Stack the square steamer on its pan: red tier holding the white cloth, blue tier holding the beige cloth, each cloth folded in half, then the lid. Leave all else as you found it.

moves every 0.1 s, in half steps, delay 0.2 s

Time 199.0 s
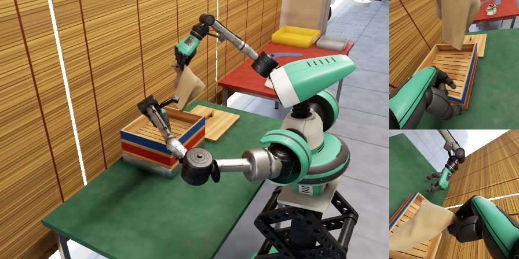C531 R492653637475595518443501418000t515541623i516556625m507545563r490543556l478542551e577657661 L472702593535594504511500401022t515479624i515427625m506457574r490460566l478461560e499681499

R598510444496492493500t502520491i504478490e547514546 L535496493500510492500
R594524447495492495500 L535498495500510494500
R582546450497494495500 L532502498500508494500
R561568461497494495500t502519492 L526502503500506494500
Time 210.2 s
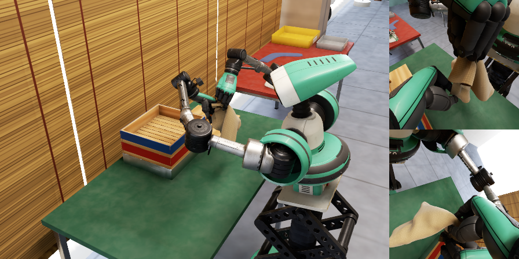C531 R527684609474597503486500401000t515540624i516555625m507545563r490543556l478542551e593679680 L515701612522588458421491440000t509457624i518451625m506455563r490458556l478459551e500678542

Lr499498499
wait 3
R504496501i502492497
R506492502501502498500t500500499i500500499m500499503r500499502l501499502
R508490502t500488501i499511500m500499504r500499504l501498505
R508488502500502500500t500481501i498517500m500499510r500498509l501497506
R508490502500504500500t500482501i499517501l500499506
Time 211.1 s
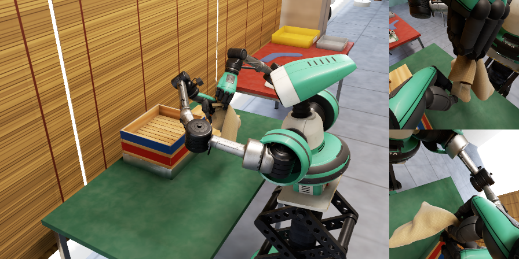C531 R528683609475597504485500401000t515539623i516556625m507544564r490542557l479541552e593678680 L515701612522588458421491439000t509457624i518451625m506455563r490457556l478458551e500678542

R507490504499504498500t500490500l500499504 L500498500
R510490507499506496500i500503500m499500502r500500502 L501494498500496500500
R511488511497512495500l500500501 L499490498502492501500
R514488518495518495500m500500501 L497482495506486502500
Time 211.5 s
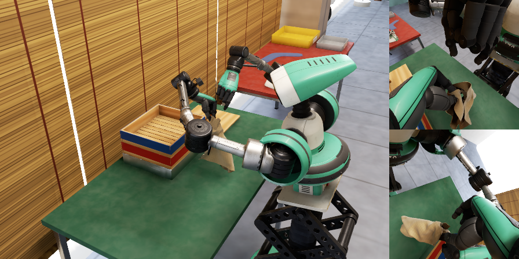C531 R530681610477597504482500402023t515521624i515573626m507544573r490541565l479539559e595677681 L515700612522588458422491439000t506453622i518457623m506455563r490457556l478458551e500678542

R517490528494524492500 L496474493507480504500e493486459
R519490534494530490500e540492513 L495468488509474505500e491482450
R520488539493534488500 L493466488510470503500e492486446
R522486539491536487500 L491464487512468503500
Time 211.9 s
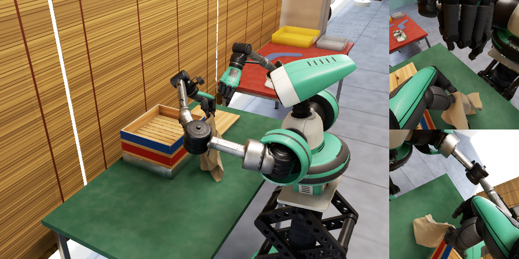C531 R533679615482598504468498405023t515520624i515573626m506543574r490541566l478539559e601677683 L514697611525590465429492430000t506453622i518457623m506455562r490457556l478458551e498675534

R525488538491536487500 L493466488512468503500
R522488539493534488500 L493464488512470503500
R522488541493534488500 L493464488510470503500
R522488541493536488500 L493466490511470505500
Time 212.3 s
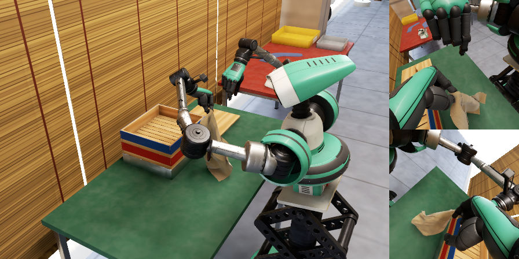C531 R538676623492600501444496418023t515520624i515573626m507544574r490541566l478539559e611676685 L512689609529593479448497415000t506453622i518457623m506455562r490457556l478458551e497673522

R522490539493536488500 L494466490511470505500
R521492537491534489500 L495464488511468505500
R516494533491534489500 L495462488509466505500e511480453
R506500524490534491500 L496460491509466507500e514474458
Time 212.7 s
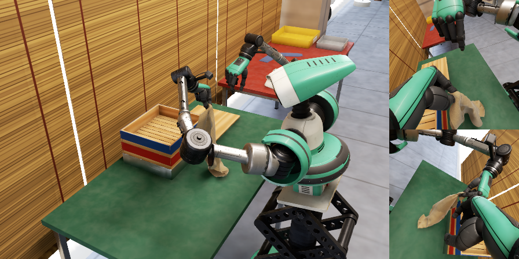C531 R543674632500600496423498436023t515520624i515573626m507544574r490541566l478539559e619676687 L511682607529595493469503405000t506453621i519457623m506455562r490457556l478458551e498671512

R495506517487532494500 L498458493506466510500t511482493
R487512509487530496500 L497458495505464512500
R480514505486530498500e517502498 L498458499505464512500
R479516500486530498500 L498458499503464511500
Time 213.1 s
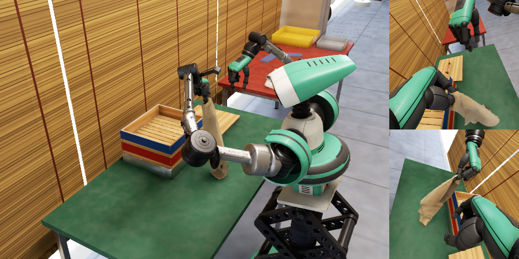C531 R544675637504599486410497457023t515520624i515573626m507544574r490541566l478539559e624677687 L510673606524597505494507400000t506452621i519457623m506455562r490457556l478458551e501665504

R481516501486530498500 L501458498503464511500
R481518501484530500500 L501458498503464513500
R479518500485530500500 L501456498503464513500
R481518501486528498500 L502458499503464511500
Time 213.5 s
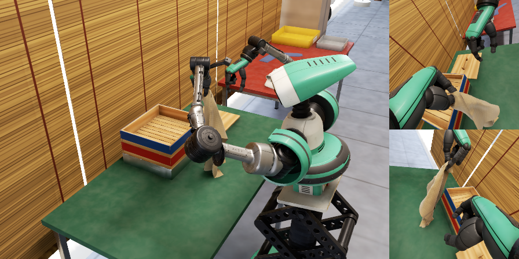C531 R539679637500596473402495482023t515520624i515573626m507544574r490541566l478539559e627678687 L509663606512598514524511403000t506452621i519458622m506455562r490457556l478458551e505658501

R481518501486528498500 L501458498503464511500e525458501
R481518501485530500500 L498458499503464513500
R481516501485530500500 L500456500503464513500
R481516501486530498500 L502458501503464513500
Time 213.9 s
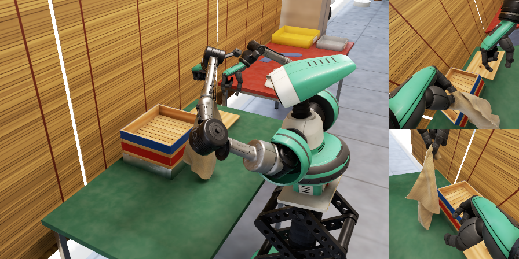C531 R535682637496593465400496501023t515520624i515573626m507544574r490541566l478539559e628680687 L509655606501598517545515412000t506452621i519458622m506455562r490457556l478458551e510650501

R481516501486528498500 L502460501503464511500
R484516500485526500500 L500462500503466511500
R485514500487522501500 L500466500501472511500
R490510499492516500500 L500476500502480509500
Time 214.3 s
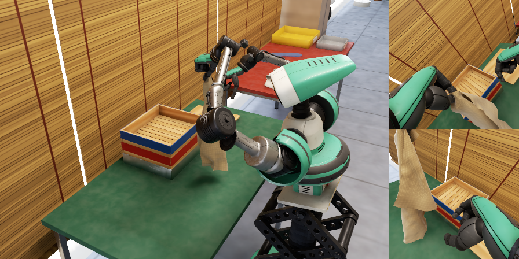C531 R530686636488589456403498523023t515520624i515573626m507544574r490541566l478539559e629681687 L508646606488598518566522428000t505452621i519458622m506455562r490457556l478458551e515642505

R492506500496512499500 L500484500501486504500
R496502499498506499500
R498500499
hold
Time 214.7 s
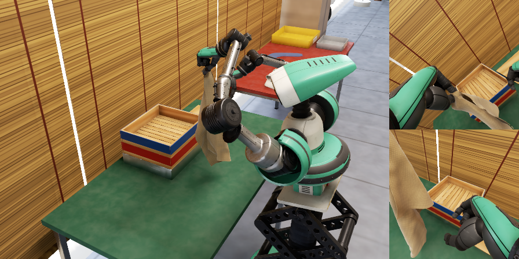C531 R528688636483587453406500534023t515520624i515573626m507544574r490541566l478539559e629681687 L508641606481597517574525438000t505452621i519458622m506455562r490457556l478458551e517638507

hold
hold
hold
hold
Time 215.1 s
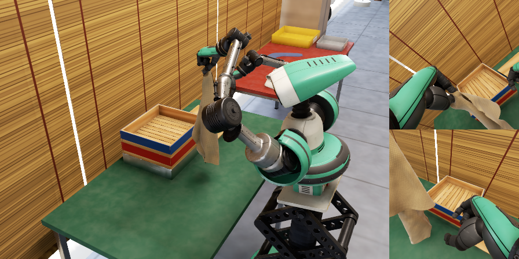C531 R528688636483587453406500534023t515520624i515573626m507544574r490541566l478539559e629681687 L508641606481597517574525438000t505452621i519458622m506455562r490457556l478458551e517638507

hold
hold
hold
hold
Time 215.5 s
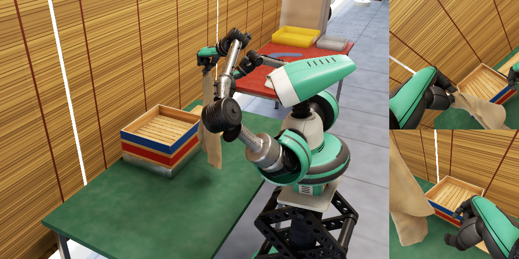C531 R528688636483587453406500534023t515520624i515573626m507544574r490541566l478539559e629681687 L508641606481597517574525437000t505452621i519458622m506455562r490457556l478458551e517638507

hold
hold
hold
hold
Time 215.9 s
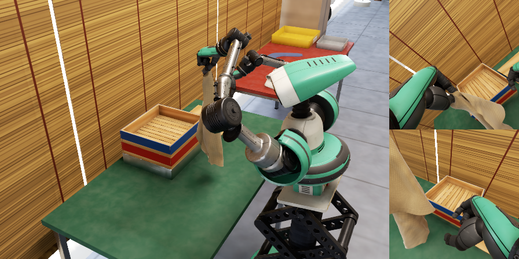C531 R528688636483587453406500534023t515520624i515573626m507544574r490541566l478539559e629681687 L508641606481597517574525437000t505452621i519458622m506455562r490457556l478458551e517638507

hold
hold
hold
hold
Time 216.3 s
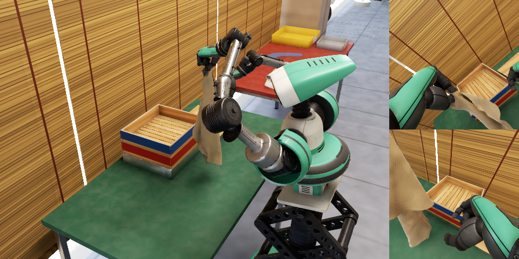C531 R528688636483587453406500534023t515520624i515573626m507544574r490541566l478539559e629681688 L508641606481597517574525437000t505452621i519458622m506455562r490457556l478458551e517638507

hold
hold
hold
hold
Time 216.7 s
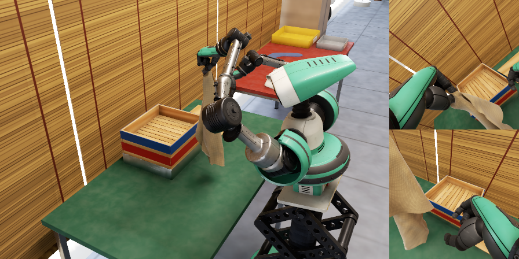C531 R528688636483587453406500534023t515520624i515573626m507544574r490541566l478539559e629681688 L508641606481597517574525437000t505452621i519458622m506455562r490457556l478458551e517638507

hold
hold
hold
hold
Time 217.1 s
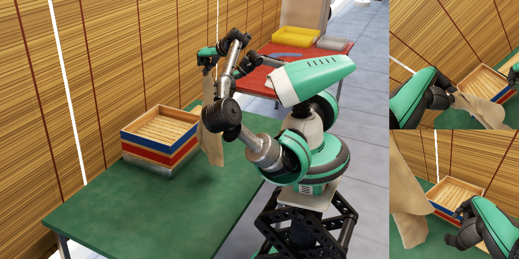C531 R528688636483587453406500534023t515520624i515573626m507544574r490541566l478539559e629681688 L508641606481597517574525437000t505452621i519458622m506455562r490457556l478458551e517638507

hold
hold
hold
hold
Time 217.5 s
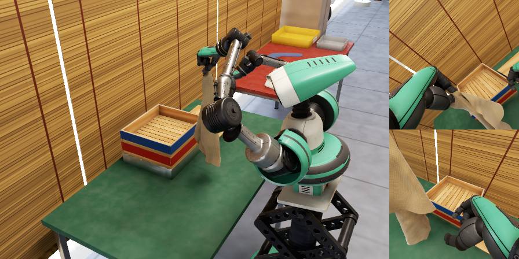C531 R528688636483587453406500534023t515520624i515573626m507544574r490541566l478539559e629681688 L508641606481597517574525437000t505452621i519458622m506455562r490457556l478458551e517638507

hold
hold
hold
hold
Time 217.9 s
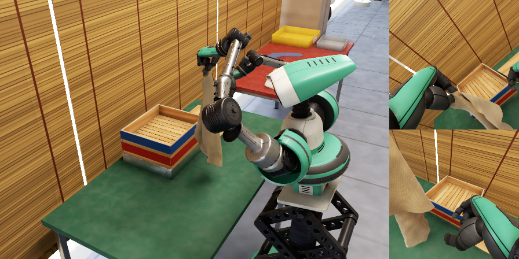C531 R528688636483587453406500534023t515520624i515573626m507544574r490541566l478539559e629681688 L508641606481597517574525437000t505452621i519458622m506455562r490457556l478458551e517638507

hold
hold
hold
hold
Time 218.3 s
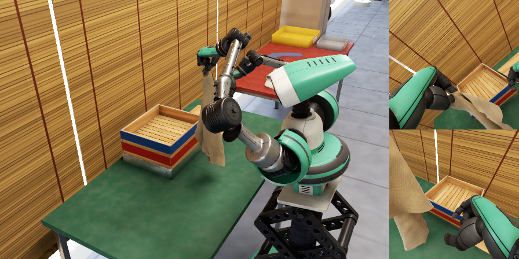C531 R528688636483587453406500534023t515520624i515573626m507544574r490541566l478539559e629681688 L508641606481597517574525437000t505452621i519458622m506455562r490457556l478458551e517638507

hold
hold
hold
hold
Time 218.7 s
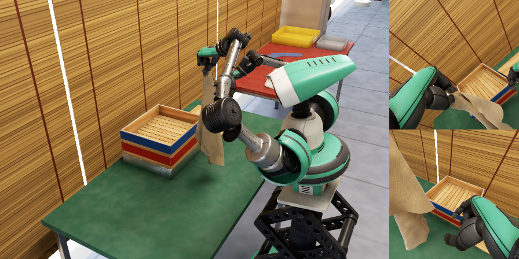C531 R528688636483587453406500534023t515520624i515573626m507544574r490541566l478539559e629681688 L508641606481597517574525437000t505452621i519458622m506455562r490457556l478458551e517638507

hold
hold
hold
hold
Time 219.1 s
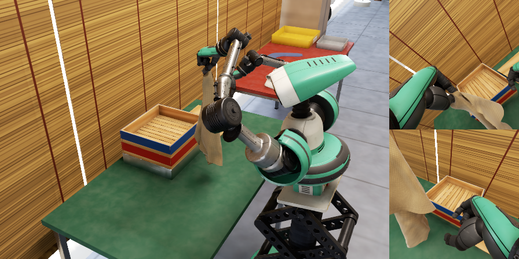C531 R528688636483587453406500534023t515520624i515573626m507544574r490541566l478539559e629681688 L508641606481597517574525437000t505452621i519458622m506455562r490457556l478458551e517638507

hold
hold
hold
hold
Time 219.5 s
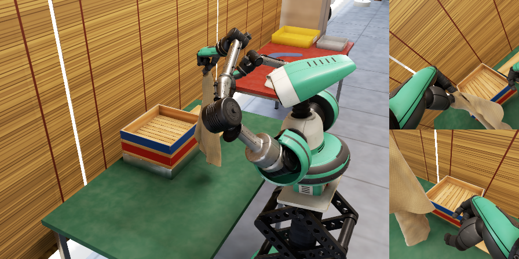C531 R528688636483587453406500534023t515520624i515573626m507544574r490541566l478539559e629681688 L508641606481597517574525437000t505452621i519458622m506455562r490457556l478458551e517638507

hold
hold
hold
hold
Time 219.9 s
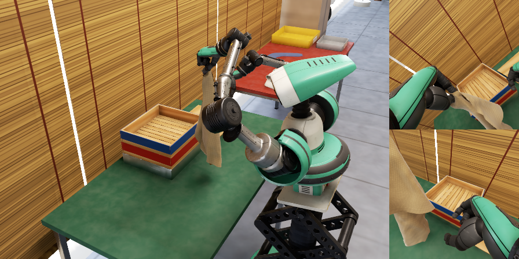C531 R528688636483587453406500534023t515520624i515573626m507544574r490541566l478539559e629681688 L508641606481597517574525437000t505452621i519458622m506455562r490457556l478458551e517638507

hold
hold
hold
hold
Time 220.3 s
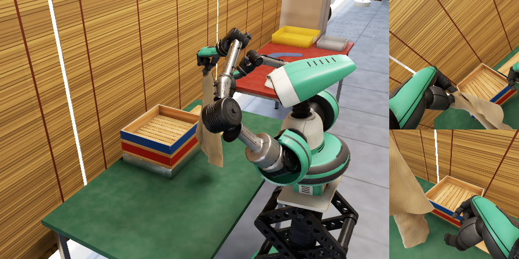C531 R528688636483587453406500534023t515520624i515573626m507544574r490541566l478539559e629681688 L508641606481597517574525437000t505452621i519458622m506455562r490457556l478458551e517638507

hold
hold
hold
hold
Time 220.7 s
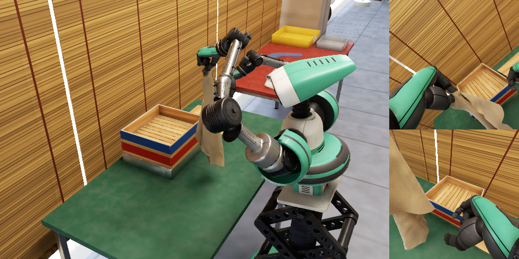C531 R528688636483587453406500534023t515520624i515573626m507544574r490541566l478539559e629681688 L508641606481597517574525437000t505452621i519458622m506455562r490457556l478458551e517638507

hold
hold
hold
hold
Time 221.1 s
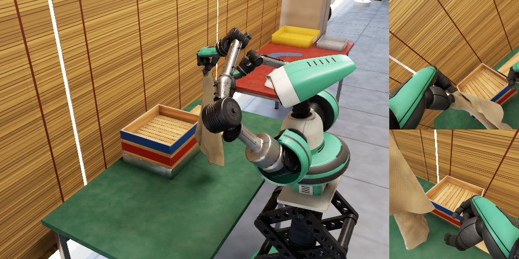C531 R528688636483587453406500534023t515520624i515573626m507544574r490541566l478539559e629681688 L508641606481597517574525437000t505452621i519458622m506455562r490457556l478458551e517638507

hold
hold
hold
hold
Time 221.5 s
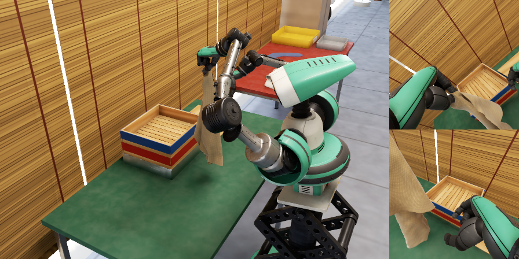C531 R528688636483587453406500534023t515520624i515573626m507544574r490541566l478539559e629681688 L508641606481597517574525437000t505452621i519458622m506455562r490457556l478458551e517638507

hold
hold
hold
hold
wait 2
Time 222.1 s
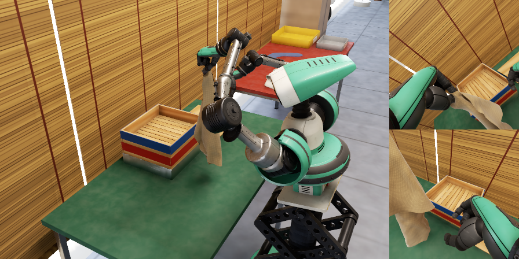C531 R528688636483587453406500534023t515520624i515573626m507544574r490541566l478539559e629681688 L508641606481597517574525437000t505452621i519458622m506455562r490457556l478458551e517638507

hold
hold
hold
hold
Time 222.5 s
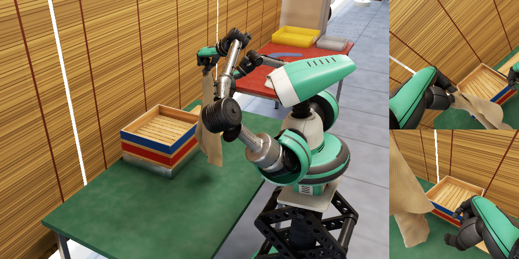C531 R528688636483587453406500534023t515520624i515573626m507544574r490541566l478539559e629681688 L508641606481597517574525437000t505452621i519458622m506455562r490457556l478458551e517638507

hold
hold
hold
hold
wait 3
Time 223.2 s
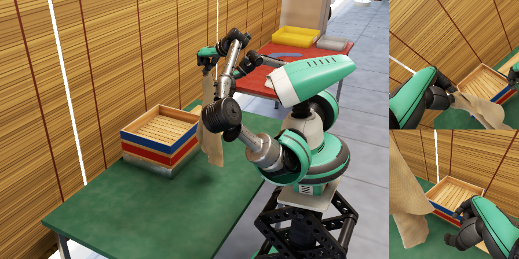C531 R528688636483587453406500534023t515520624i515573626m507544574r490541566l478539559e629681688 L508641606481597517574525437000t505452621i519458622m506455562r490457556l478458551e517638507

hold
hold
hold
hold
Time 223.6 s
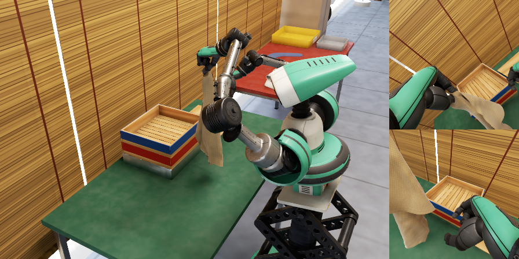C531 R528688636483587453406500534023t515520624i515573626m507544574r490541566l478539559e629681688 L508641606481597517574525437000t505452621i519458622m506455562r490457556l478458551e517638507

hold
hold
hold
hold
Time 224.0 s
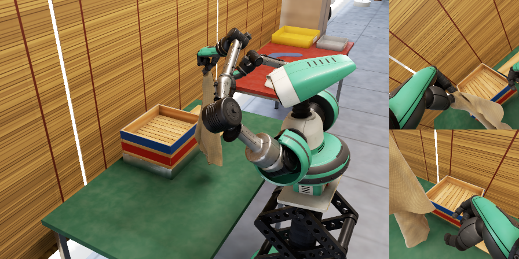C531 R528688636483587453406500534023t515520624i515573626m507544574r490541566l478539559e629681688 L508641606481597517574525437000t505452621i519458622m506455562r490457556l478458551e517638507

hold
hold
hold
hold
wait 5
